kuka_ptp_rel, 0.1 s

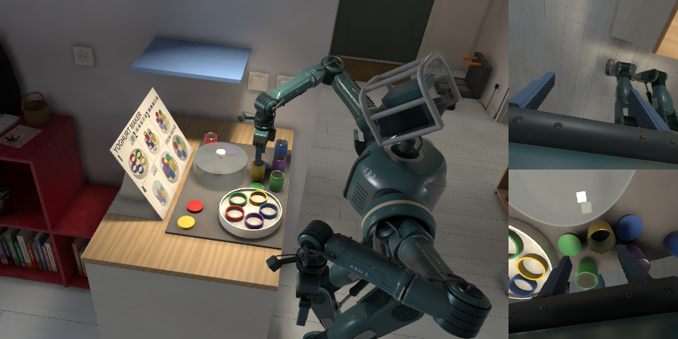R joints 124 50 -124 107 -72 77 -127, 445 -246 124, 1 1 -100, -9 -100 -1, 68. L joints 37 112 -25 129 113 -90 28, 273 395 177, 0 0 -100, 0 -100 0, 110. Torso joints 396. Base. Camera 369 1082 1065, 6 -80 -60, -99 -13 7

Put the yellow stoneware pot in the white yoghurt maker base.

R: PTP_REL {A1 0.13, A2 0.22, A3 -0.08, A4 -0.11, A5 0.03, A6 0.13, A7 -0.32}
L: PTP_REL {A1 -0.03, A2 -0.02, A3 0.07, A4 0.03, A5 0.00, A6 -0.02, A7 0.06}
